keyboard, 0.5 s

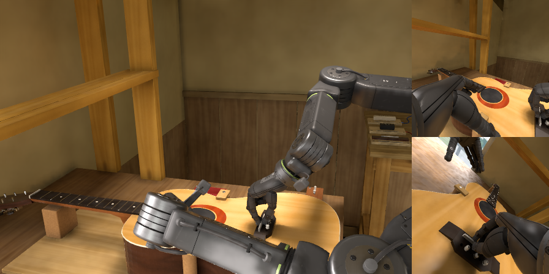R 108 471 804, -3 100 0, -94 -3 33, 0, tips 13 32 104, 20 43 106, 5 44 105, -9 36 48, -18 34 44. L -43 403 708, 50 68 53, 61 16 -78, 81, tips 13 10 103, 18 -89 104, 3 -90 105, -11 -90 102, -24 -88 86. Base. Camera 1479, -1 32 95, 100 4 0

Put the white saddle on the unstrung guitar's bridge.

R> f1 s1 i1 thumb 0 -3 1
